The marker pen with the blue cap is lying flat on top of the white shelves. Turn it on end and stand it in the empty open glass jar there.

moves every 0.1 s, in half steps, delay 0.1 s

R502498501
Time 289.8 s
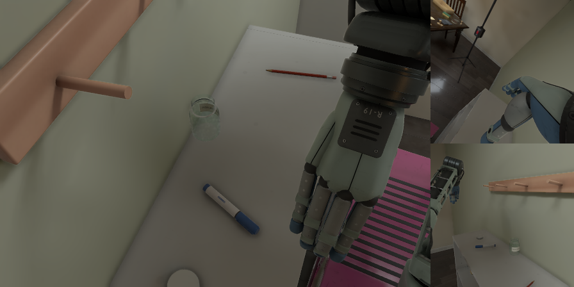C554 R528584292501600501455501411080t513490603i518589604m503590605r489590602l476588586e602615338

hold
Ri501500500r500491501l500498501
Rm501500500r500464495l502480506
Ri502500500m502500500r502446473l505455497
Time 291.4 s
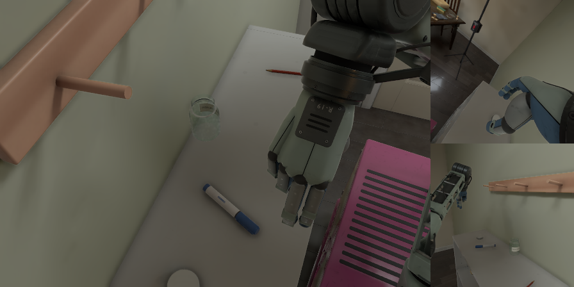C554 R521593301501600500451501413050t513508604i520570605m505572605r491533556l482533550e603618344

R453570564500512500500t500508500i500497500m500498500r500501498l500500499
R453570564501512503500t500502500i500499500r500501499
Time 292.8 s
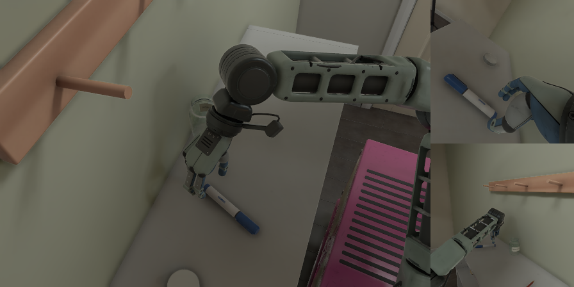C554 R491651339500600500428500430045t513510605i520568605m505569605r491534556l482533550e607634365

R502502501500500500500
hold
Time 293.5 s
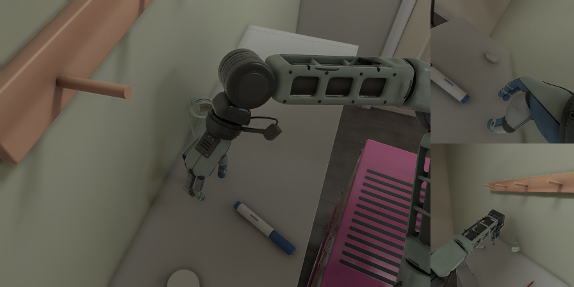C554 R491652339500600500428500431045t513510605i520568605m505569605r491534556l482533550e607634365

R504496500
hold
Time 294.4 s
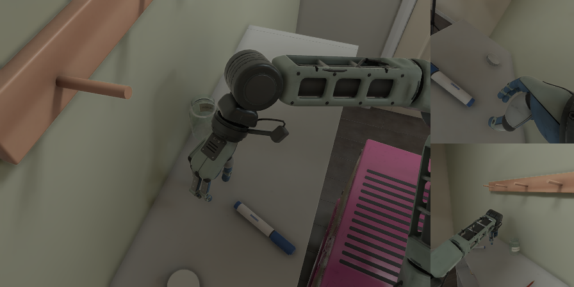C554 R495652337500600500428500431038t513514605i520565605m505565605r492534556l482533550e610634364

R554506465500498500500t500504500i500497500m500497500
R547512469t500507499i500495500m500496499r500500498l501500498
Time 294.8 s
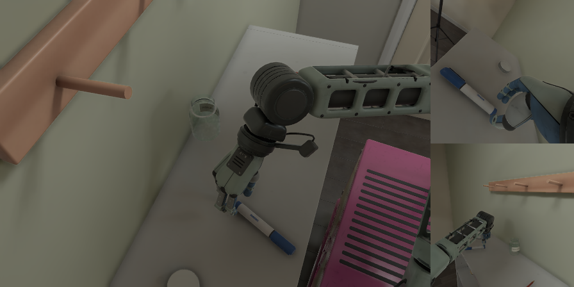C554 R505653330500600500429500430028t513520604i520561605m505561605r492534554l482533549e620635362

R513514491l500500501
R505508498
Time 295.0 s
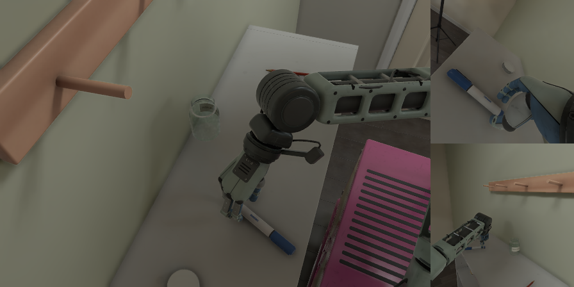C554 R507656328500600500429500430033t513517604i520563605m505563605r492534556l482533550e623635362

R502504501
hold
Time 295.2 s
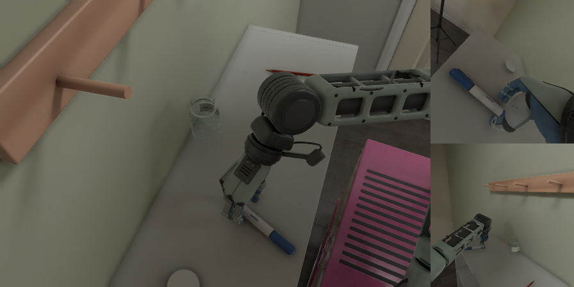C554 R507656328500600500429500430035t513515604i520563605m505563605r492534556l482533550e623636362

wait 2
R502500501
R500506500
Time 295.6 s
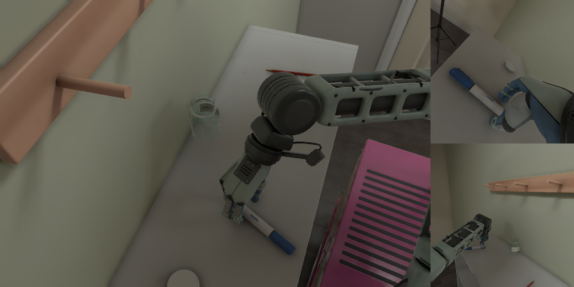C554 R507657328500600500429500430035t513515604i520563605m505563605r492534556l482533550e623636362

R501508498
R503510499
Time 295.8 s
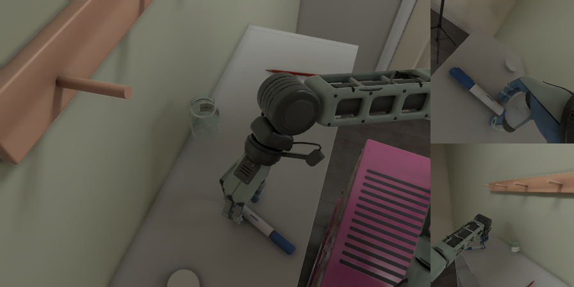C554 R507657328500600500429500430035t513515604i520563605m505563605r492534556l482533550e623636363

R503510499
R502510501
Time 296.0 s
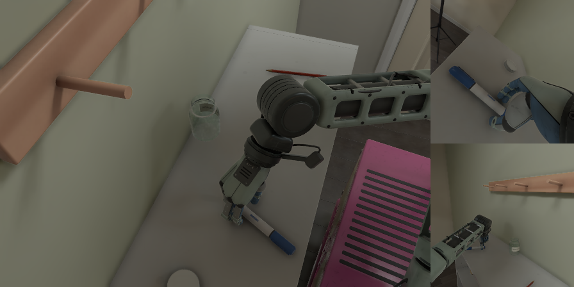C554 R507658328500600500429500430035t513515604i520563605m505563605r492534556l482533550e623636363

R502508501
R502498501
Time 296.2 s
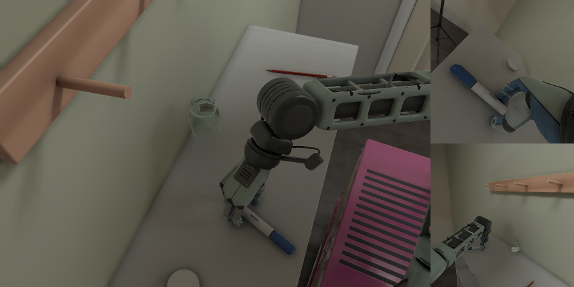C554 R507660328500600500429500430035t513515604i520564605m505563605r492534556l482533550e624636363

Rt500500501i500499500
hold
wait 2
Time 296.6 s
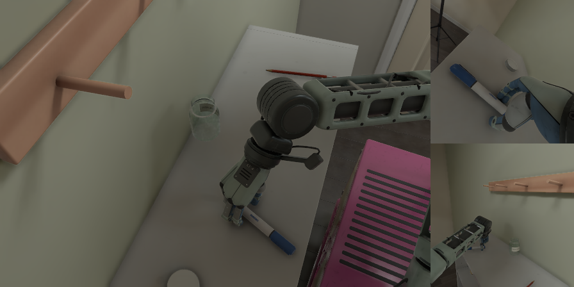C554 R507659328500600500429500430035t513516605i520563605m505563605r492534556l482533550e624636363

hold
Rt500503500i500498500m500498500
Rt500505500i500496500m500496500
R501500498i500496500m500496500
Rt500506499i500496500m500496500
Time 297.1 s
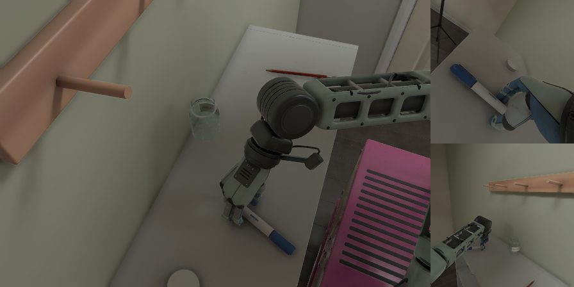C554 R507659328500600500429500430032t513517605i520561605m505561605r492534556l482533550e624636363

Rt500506499i500496500m500496500
Rt500505500i500496500m500496500
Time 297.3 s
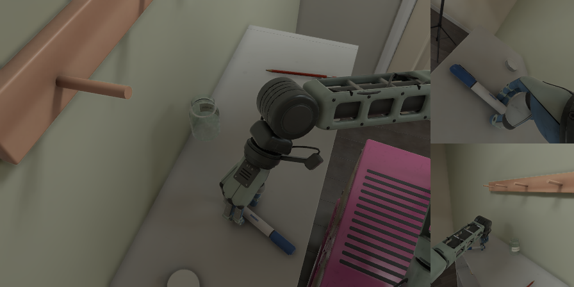C554 R507659328500600500429500430027t513519605i520559605m505559605r492534556l482533550e623636363

Rt500504500i500496500m500496500
Rt500504500i500496500m500496500
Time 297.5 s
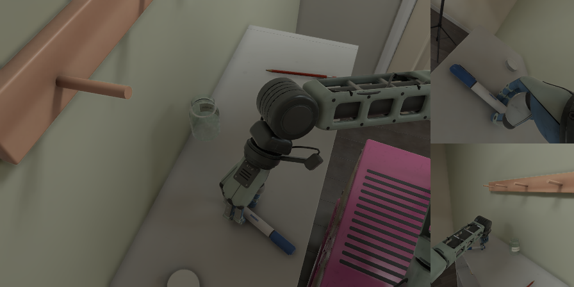C554 R507659328500600500429500430021t513522604i520556605m505556605r492534556l482533550e623636363

Rt500505500i500496500m500496500
Rt500505500i500496500m500496500
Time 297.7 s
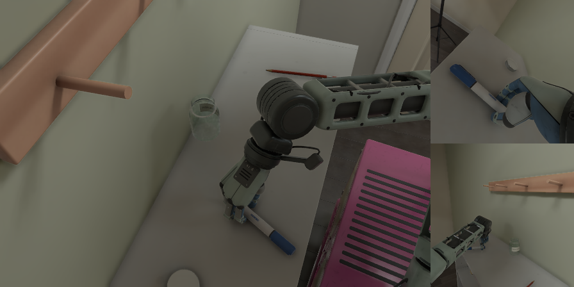C554 R507659328500600500429500430018t513523605i520554605m505554605r492534556l482533550e623636363

Rt500505500i500495500m500496500
Rt500501499i499500500
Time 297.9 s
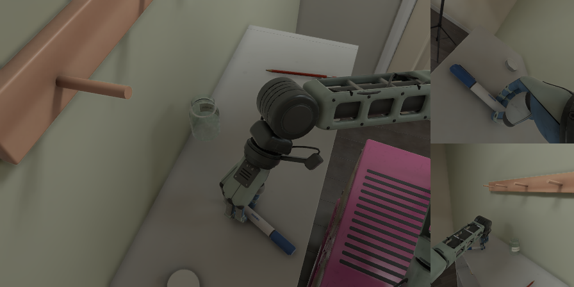C554 R507659328500600500429500430015t513524605i520552605m505552605r492534556l482533550e623636363

Rt500507498i500498499m500499499r500500499
Rt501512496i499496498m500497498r500500498l500500498
